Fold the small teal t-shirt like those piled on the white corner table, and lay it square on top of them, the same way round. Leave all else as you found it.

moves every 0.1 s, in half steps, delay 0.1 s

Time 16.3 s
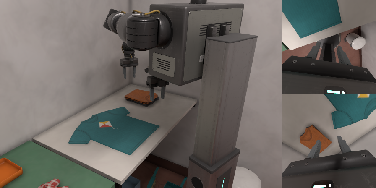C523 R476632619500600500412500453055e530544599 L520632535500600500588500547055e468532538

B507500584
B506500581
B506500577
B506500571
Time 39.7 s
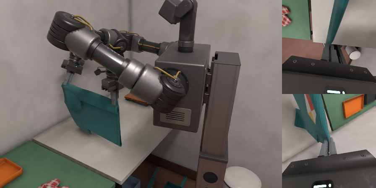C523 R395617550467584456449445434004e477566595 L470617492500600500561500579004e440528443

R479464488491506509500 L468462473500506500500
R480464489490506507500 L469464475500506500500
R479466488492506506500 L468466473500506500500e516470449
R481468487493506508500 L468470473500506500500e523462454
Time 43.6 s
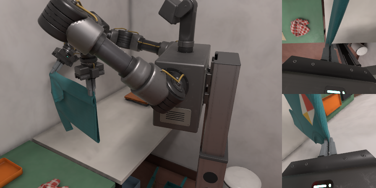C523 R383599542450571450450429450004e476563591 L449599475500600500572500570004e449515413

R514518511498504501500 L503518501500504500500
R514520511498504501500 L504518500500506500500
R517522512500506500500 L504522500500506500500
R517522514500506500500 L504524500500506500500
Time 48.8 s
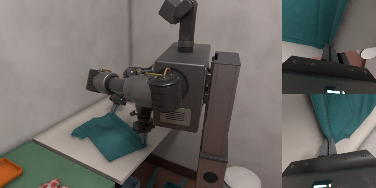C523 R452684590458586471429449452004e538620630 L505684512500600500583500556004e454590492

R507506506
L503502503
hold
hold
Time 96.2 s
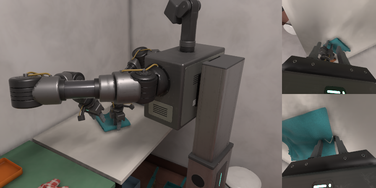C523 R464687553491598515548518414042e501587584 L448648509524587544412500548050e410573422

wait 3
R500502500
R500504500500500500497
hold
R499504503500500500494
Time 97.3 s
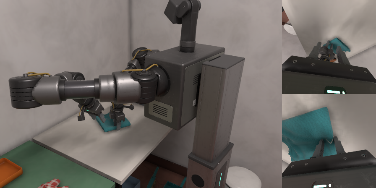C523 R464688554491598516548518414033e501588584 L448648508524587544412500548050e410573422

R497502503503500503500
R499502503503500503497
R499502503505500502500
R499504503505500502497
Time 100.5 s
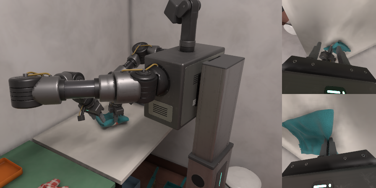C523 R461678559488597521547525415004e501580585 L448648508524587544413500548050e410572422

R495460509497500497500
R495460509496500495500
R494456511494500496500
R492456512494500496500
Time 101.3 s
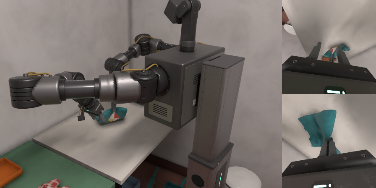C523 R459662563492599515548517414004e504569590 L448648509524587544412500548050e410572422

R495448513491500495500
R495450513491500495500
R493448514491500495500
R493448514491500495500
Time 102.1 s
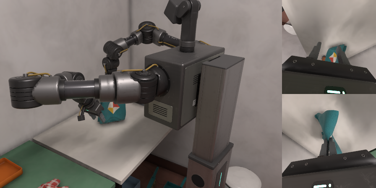C523 R456643568498600504549505413004e508552592 L448648508524587544413500548050e410573422

R505458511491500495500
R508464512493496494500
R510464513494492496500
R515468513494490496500
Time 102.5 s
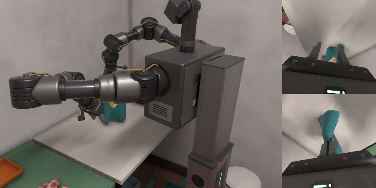C523 R457636570500600499550499413004e511547593 L448648508524587544413500548050e410573422

R517472514494490496500
R518474516494492496500
R519476518494492496500
R518480516494494496500
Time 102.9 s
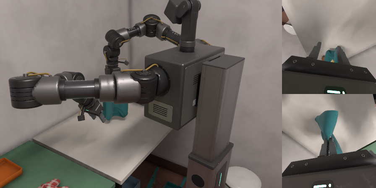C523 R460630573503600495555495417004e514543596 L448648508524587544413500548050e410573422

R517482514496494495500
R517484512497494497500
R516486510497494497500
R513490509
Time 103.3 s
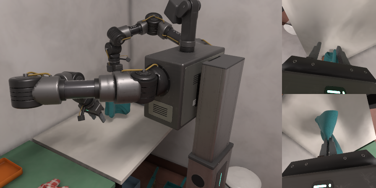C523 R463626575505600493559491419004e517541598 L448648508524587544412500548050e410573422

R510492507497498497500
R506496504499498498500
hold
hold
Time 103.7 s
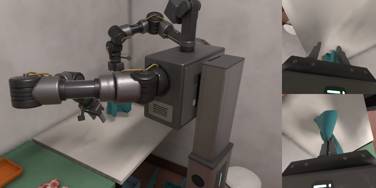C523 R465625577506599491559489420004e519540600 L448648508524587544412500548050e410573422

hold
hold
hold
hold
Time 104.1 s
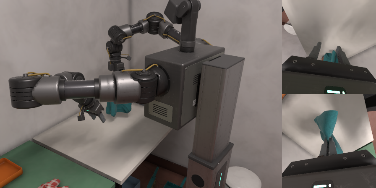C523 R465625576507599492560490421004e519540600 L448648508524587544412500548050e410572422

hold
hold
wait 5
R503496503 L503498507502500499540
R506494508498498501500 L506498517502500499540
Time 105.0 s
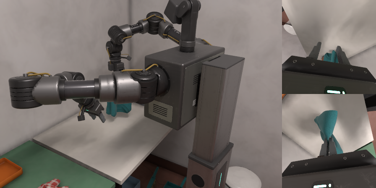C523 R465625576507599492560490421004e519540600 L448648508524587544412500548050e410572422

R511492515 L510498526504500498540
R514492520497496499500 L510498531504498498540
R518488525499496498500e517484508 L511496534504498498540
R519486528499494498500e520474506 L510496537504498498540
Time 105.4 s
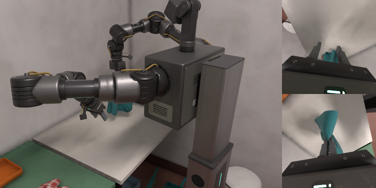C523 R467624579507599491561489422004e521540602 L450648513525586546412500548050e409573426

R524482533499494498500e527466505 L514496540505500498540
R528482538499492498500e529472511 L515496542505500498540
R531480545497492499500e532478516 L517496547505498498527
R535480548497490497500 L517494552505498498500
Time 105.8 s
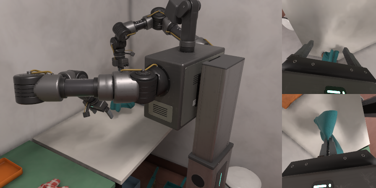C523 R471621585508599491564488424004e525534603 L452647520526584548412500548097e408574432

R537482553497490497500 L518494553505498498500
R540484554498490496500 L518494555505498498500
R542486558498490496500 L518494555507498497500e500500553
R544488559498488496500 L519494557507498497500
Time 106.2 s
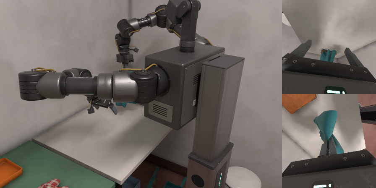C523 R477618594510599490568486428004e532531607 L455646530526582551411500546110e407575442

R548492562497488497500 L520494559507498497500
R548496562497490497500 L521494561507500497500
R549500564498490496500 L521494561507500497500
R549500564498490496500e533492516 L521494561507498497500
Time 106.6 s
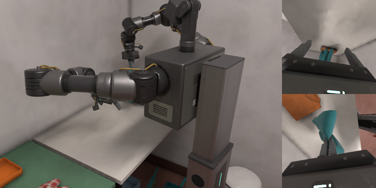C523 R486616606512599488573483434004e539530612 L458645541528579555411500546110e407575452

R550498563498490496500e533490514 L519494562507498497500
R550498563498490496500e533492514 L521494561507498497500
R549498564498492496500e530502517 L521494561507498497500
R548500562498492496500 L521494561507498497500
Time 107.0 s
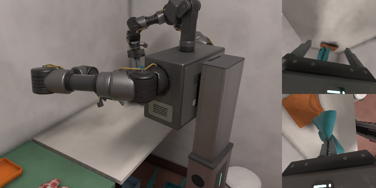C523 R496616619515598488577481439004e545529615 L463644554529576559411500545110e409577461

R547500560498492496500 L518494560507498497500
R543500557498490496500 L518494555505498498500
R542500554498492496500 L517496552505498498500
R540498550499492498500 L516496550505498498500
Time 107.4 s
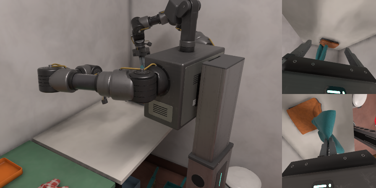C523 R505616631518598488580478444004e549529618 L466643565530573562410500544110e411580470

R537500547499494498500 L515496548505498498500e512504536
R533498544499494498500 L516494545505498498500
R530500537499494498500 L515494542505500498500
R526500532499494498500 L513496538505500498500
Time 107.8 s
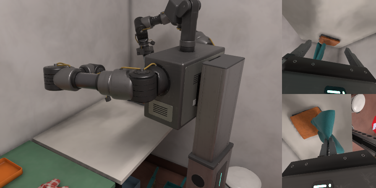C523 R512616640519597487582477447004e552530619 L469642574530570565410500543110e413581478

R523500527499496498500 L511496534
R519498522499496498500 L511496530504498498500
R515498518 L510496526504498498500
R510498513 L508498523
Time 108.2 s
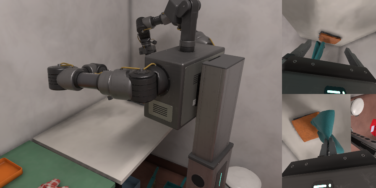C523 R516617645520597487583476450004e553530620 L471642581531568566409500542110e416582483

R505500506 L505498515502500499500
hold
hold
L499500498
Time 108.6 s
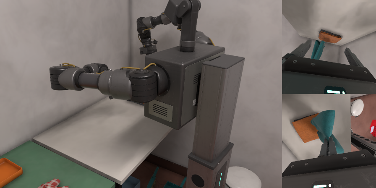C523 R517617646520597487583476450004e553530620 L472641583531567567409500542110e417583485

hold
hold
hold
hold
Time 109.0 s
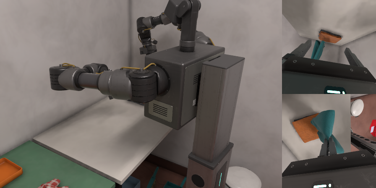C523 R517617646520597487583476450004e553530620 L472641583531567567409500542110e417583485

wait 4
R505502498
R510504493
R514506492
R516506491
R516508493
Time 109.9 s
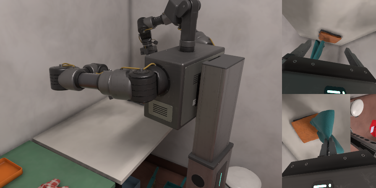C523 R518617645520597488583476450004e555530621 L472641583531567567409500542110e417583485

R516510491
R517512490
R519514489
R521514488
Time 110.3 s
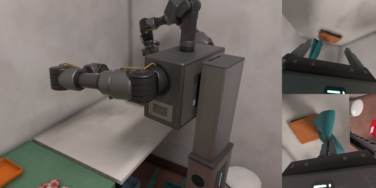C523 R521619644521597488583476450004e559531623 L472641583531567567409500542110e417583485

R521516488
R520516486
R520518486
R522522486
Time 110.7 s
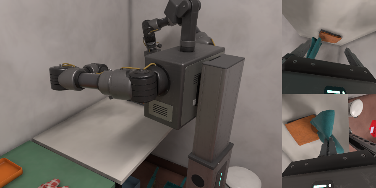C523 R525622642520597488583476450004e564532625 L472641583531567567409500542110e417583485

R525526487
R527528486
R523528487
R517528488
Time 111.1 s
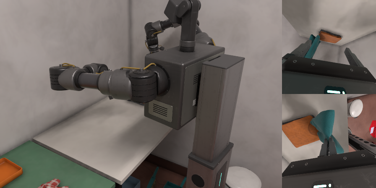C523 R529627639520597488583476450004e569534627 L472641583531567567409500542110e417583485

R508526494
R493522503
R477518513e476526506
R467510519
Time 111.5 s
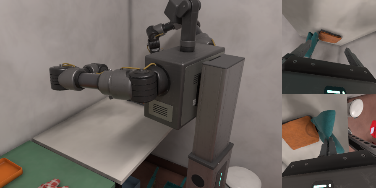C523 R531632638520597487583476450004e570537629 L472641583531567567409500542110e417583485

R463506521
R462500522
R463502521
R463504521
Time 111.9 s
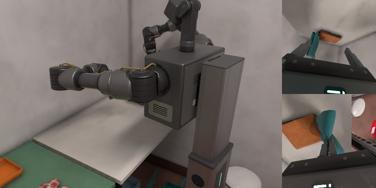C523 R525634641521597487583476450004e563540628 L472641583531567567409500542110e417583485

R462510524
R462514522
R463518521
R467522519501498502500
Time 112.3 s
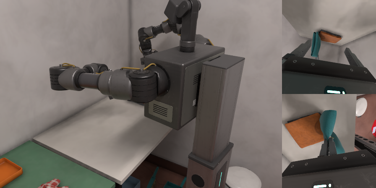C523 R517635646521597487583476450004e554543627 L472641583531567567409500542110e417583485

R469526518
R469528518
R469532518503500503500
R469532518
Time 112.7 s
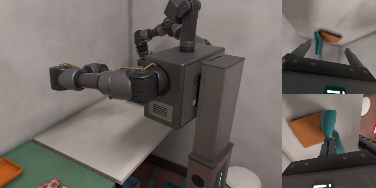C523 R511640650520597487584476450004e546549625 L472641583531567567409500542110e417583485

R471530518
R471530518501500502500e463544491
R473530517
R473532517502500504500
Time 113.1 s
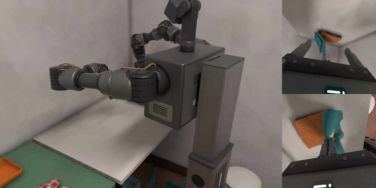C523 R506645653519598489584478450004e539555623 L472641583531567567409500542110e417583485

R473530517
R473530517504498505500
R472528515
R473528517504500505500
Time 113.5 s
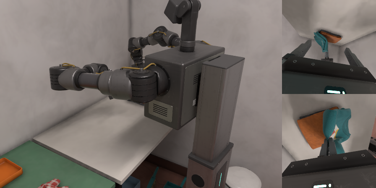C523 R500652656517598490584480450004e532563621 L472641583531567567409500542110e417583485

R472528515502500505500e469550481
R474530516503500507500
R473530514504500509500
R477528517506500508500
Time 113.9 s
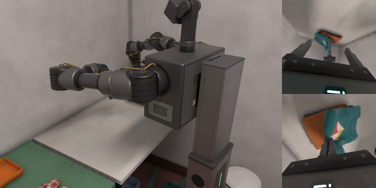C523 R495657659514599491585484450004e527572618 L472641583531567567409500542110e417583485

R476528515507500510500
R478528514507500510500
R477526513508500512500
R479524512508500512500
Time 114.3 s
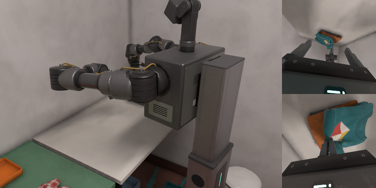C523 R491663662508600495585491449004e526577617 L472641583531567567409500542110e417583485

R483520510507500510500
R486518508505500511500
R486516508505498511500
R488514508507500510500e514514511
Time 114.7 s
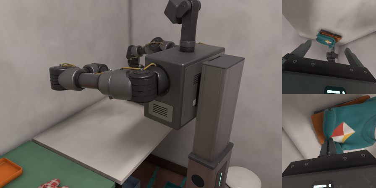C523 R487667664501600499586498449004e528579619 L472641583531567567409500542110e417583485

R488512508506500508500e511516506
R490512507505500506500e506512508
R490514507503500507500
R490512507502500505500
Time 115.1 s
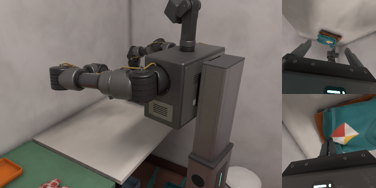C523 R485670665496600502586505449004e531582620 L472642583531567567409500542110e417584485

R490514507
R489514505
R491514504
R493508503
